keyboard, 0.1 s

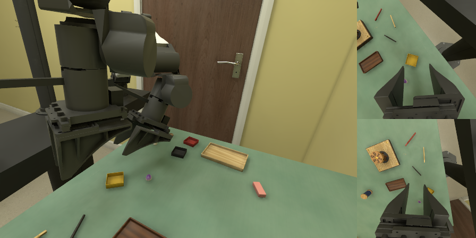R -164 185 218, -4 100 -4, -66 0 75, 36. L -126 250 379, -37 86 -34, -58 8 81, 63. Camera 334, 3 41 91, 100 -6 0

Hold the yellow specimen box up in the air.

L> a2 f5 s8
